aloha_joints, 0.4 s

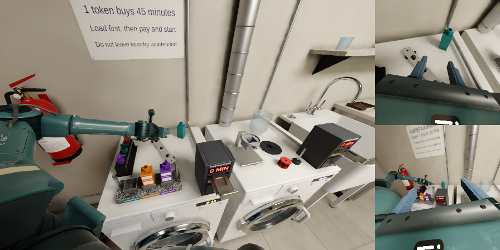R joints 12 55 62 143 -54 74 4, 249 -241 537, 59 80 -7, 81 -59 6, 110. L joints 94 72 -118 110 -155 44 83, 550 387 174, 78 13 -62, 15 -99 -1, 50. Torso joints 499. Base. Head 25 34. Camera 109 37 593, 75 35 -56, 42 -91 0
[1.645, 1.261, -2.055, 1.921, -2.707, 0.765, 1.444, 0.46, 0.201, 0.965, 1.090, 2.487, -0.951, 1.298, 0.068, 1.00, 0.499, 0.000, 0.000, 0.000, 0.435, 0.600]

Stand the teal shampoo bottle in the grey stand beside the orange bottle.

[1.550, 1.184, -2.017, 1.540, -2.519, 0.325, 1.119, 0.46, 0.197, 0.951, 1.094, 2.494, -0.952, 1.305, 0.064, 1.00, 0.502, 0.000, 0.000, 0.000, 0.432, 0.600]
